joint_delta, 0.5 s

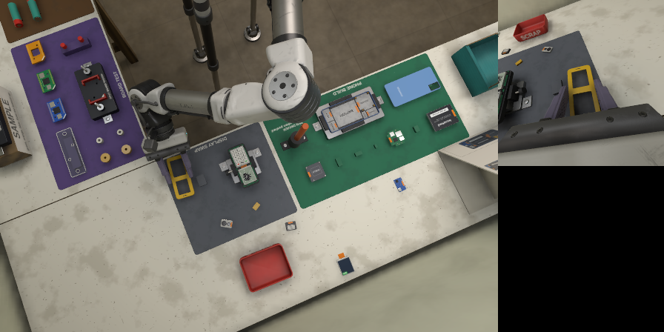R joints 16 95 117 115 140 98 -130, 578 -414 864, 81 -10 -58, -13 -99 -2, 48. Torso joints 661. Base. Camera 736 -293 1731, -12 7 -99, 41 91 1

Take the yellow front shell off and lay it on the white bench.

R502496504497504499498514 B500500500
